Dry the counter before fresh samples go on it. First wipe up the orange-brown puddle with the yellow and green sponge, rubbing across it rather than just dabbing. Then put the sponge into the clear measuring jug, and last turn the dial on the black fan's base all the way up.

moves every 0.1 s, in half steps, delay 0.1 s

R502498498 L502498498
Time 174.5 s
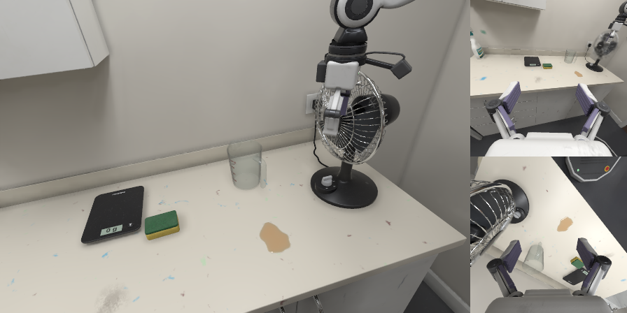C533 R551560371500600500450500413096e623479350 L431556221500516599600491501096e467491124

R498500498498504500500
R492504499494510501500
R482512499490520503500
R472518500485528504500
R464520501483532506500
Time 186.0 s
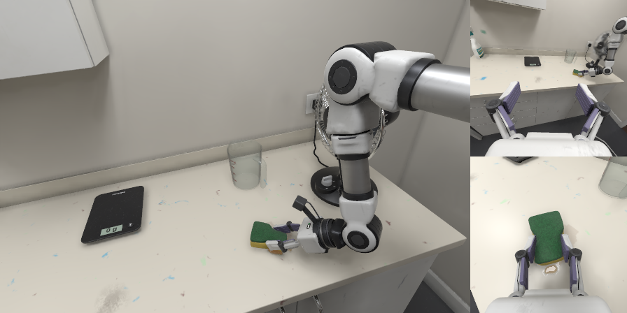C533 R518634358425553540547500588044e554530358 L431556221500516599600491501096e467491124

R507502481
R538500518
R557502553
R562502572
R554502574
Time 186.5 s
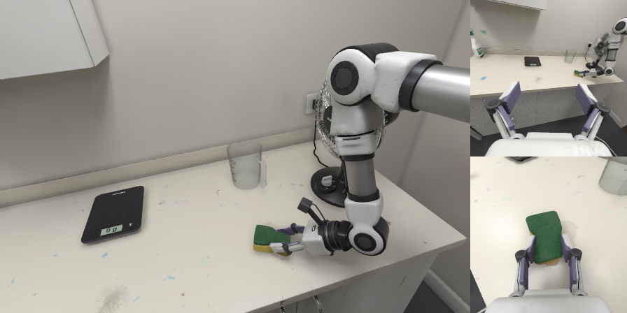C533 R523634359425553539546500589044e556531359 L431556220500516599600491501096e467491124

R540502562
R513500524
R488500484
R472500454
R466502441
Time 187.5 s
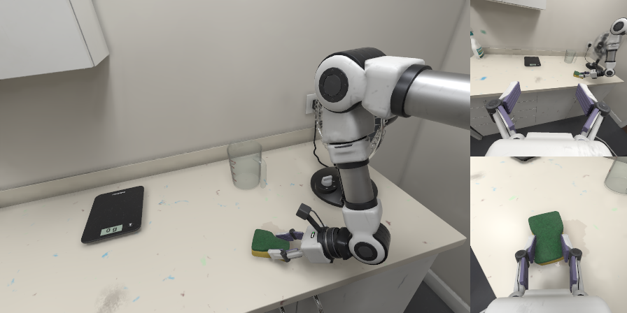C533 R519634351425553540547500588044e549532355 L431556220500516599600491501096e467491124

R478474456
R480454459
R485446463
R491460477
hold
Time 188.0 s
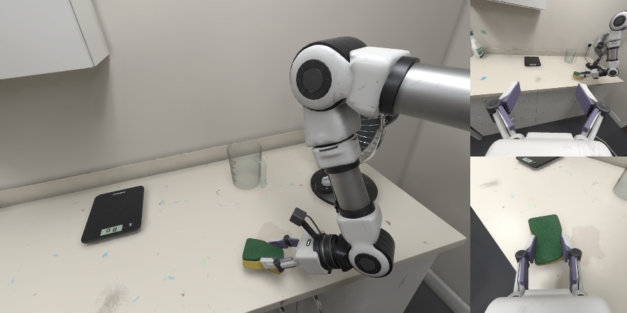C533 R513625341425554539546500589044e537525346 L431556220500516599600491501096e467491124

hold
hold
hold
hold
R502500500
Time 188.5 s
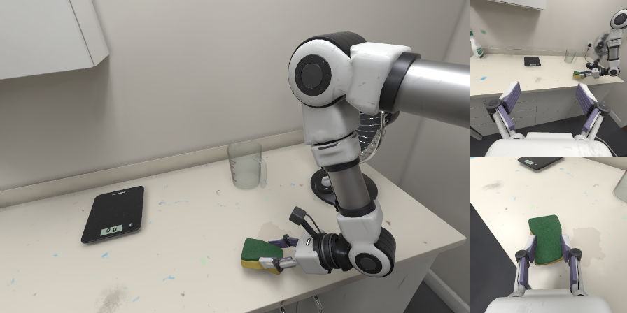C533 R513625341425553539546500589044e536524344 L431556221500516599600491501096e467491124

hold
hold
hold
R503492508503496494500
R502484514508492485500
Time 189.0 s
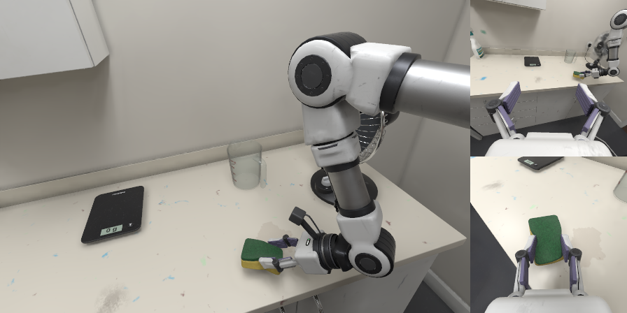C533 R513625341425554539546500589044e536524344 L431556221500516599600491501096e467491124

R501476522511488477500
R500472528512486469500
R499470534513484467500
R501470538515482466500
R506470543515484466500
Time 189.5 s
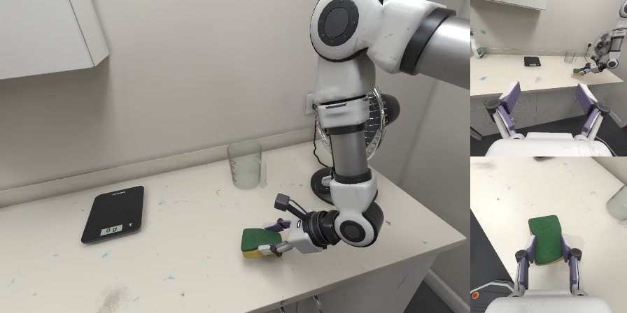C533 R512619348434565537533481592044e544509348 L431556220500516599600491501096e467491124

R510468546515484464500
R512466546515484464500
R513466548515484464500
R515464549515486466500
R515460549513484466500
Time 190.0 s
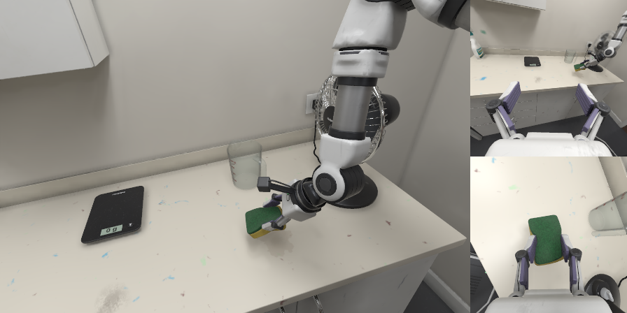C533 R514611359451578539511461592044e557494350 L431556221500516599600491501096e467491124

R513456550513482464500
R511454552511480465500
R506450555511478467500
R502448557511478469500
R495446560511476469500
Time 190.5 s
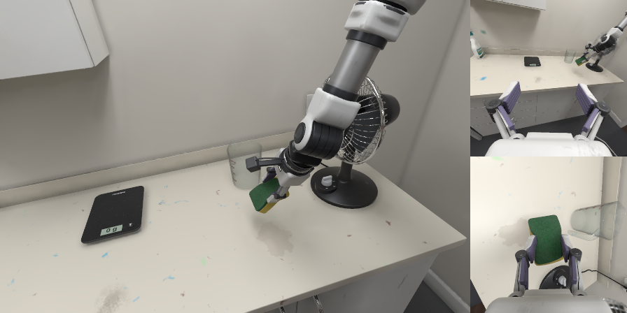C533 R516600372467586540483453587044e569483350 L431556221500516599600491501096e467491124

R491446561512476471500
R489446565512474471500
R486448569512474471500
R484452570510474471500
R482454572508472471500
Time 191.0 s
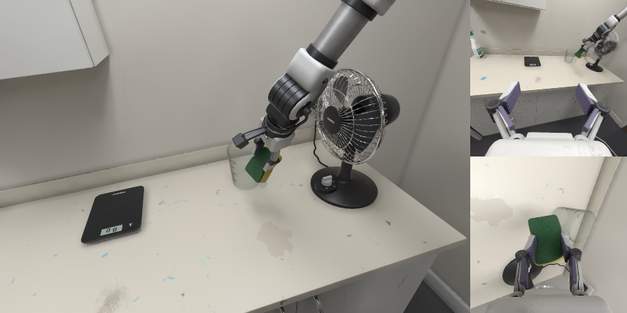C533 R513587389479589542453454575044e572478347 L431556221500516599600491501096e467491124

R480460572506472471500
R478466572504472470500
R476476567502470470500
R476482565500470470500
R477490563498468471500
